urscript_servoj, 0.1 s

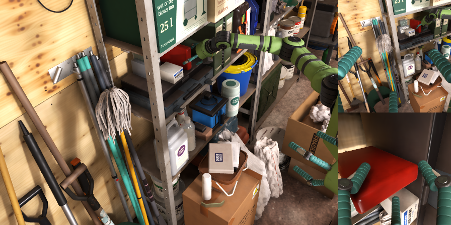R joints 81 90 -74 77 59 -55 -80, 483 -735 1167, 54 -55 -63, -74 4 -67, 80. L joints 46 40 10 141 -83 74 32, 361 102 1382, 43 -90 -7, -85 -43 30, 102. Torso joints 818. Camera 691 582 1944, -5 -77 -64, -99 12 -8
servoj([1.4074, 1.5774, -1.2847, 1.3396, 1.0210, -0.9520, -1.3929]) # right
rq_move(56) # right
servoj([0.8083, 0.6901, 0.1750, 2.4679, -1.4442, 1.2842, 0.5536]) # left
rq_move(0) # left
set_torso([0.818])

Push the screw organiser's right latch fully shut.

servoj([1.3602, 1.7733, -1.3423, 1.6636, 0.9658, -0.9392, -1.1126]) # right
rq_move(105) # right
servoj([0.8091, 0.6901, 0.1737, 2.4672, -1.4454, 1.2842, 0.5537]) # left
